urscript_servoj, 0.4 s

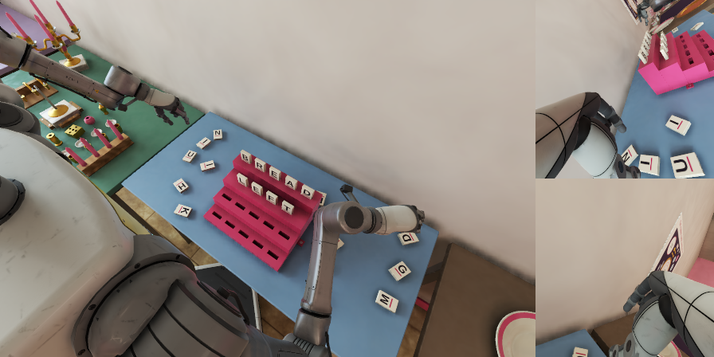R joints 4 25 -13 113 -39 -82 77, 570 -452 216, 43 -35 -83, 42 -74 52, 35, tips 13 15 134, 16 86 136, 7 47 80, -11 44 71. L joints 61 93 -111 109 14 17 45, 504 412 177, 14 -9 -99, -53 84 -16, 36, tips 13 -15 134, 16 -87 136, 6 -47 80, -11 -43 71. Torso joints 812. Base. Camera 133 -308 852, 44 33 -83, 58 -81 -2
servoj([0.0648, 0.4350, -0.2317, 1.9719, -0.6722, -1.4292, 1.3476]) # right
rq_move(168) # right
set_thumb([0.013, 0.015, 0.134]) # right
set_index([0.016, 0.086, 0.136]) # right
set_middle([0.007, 0.047, 0.080]) # right
set_ring([-0.011, 0.044, 0.071]) # right
servoj([1.0696, 1.6266, -1.9375, 1.9006, 0.2434, 0.3032, 0.7812]) # left
rq_move(167) # left
set_thumb([0.013, -0.015, 0.134]) # left
set_index([0.016, -0.087, 0.136]) # left
set_middle([0.006, -0.047, 0.080]) # left
set_ring([-0.011, -0.043, 0.071]) # left
set_torso([0.812])
set_base([0.000, 0.000, 0.0000])

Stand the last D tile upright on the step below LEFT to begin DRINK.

servoj([0.2304, 0.3203, -0.0436, 1.6362, -0.5909, -1.5122, 1.5808]) # right
servoj([1.2397, 1.2815, -2.2122, 1.4107, 0.0074, 0.8227, 0.9323]) # left
rq_move(168) # left
set_middle([0.007, -0.047, 0.080]) # left
set_ring([-0.011, -0.044, 0.070]) # left
set_base([0.000, 0.000, -0.0001])
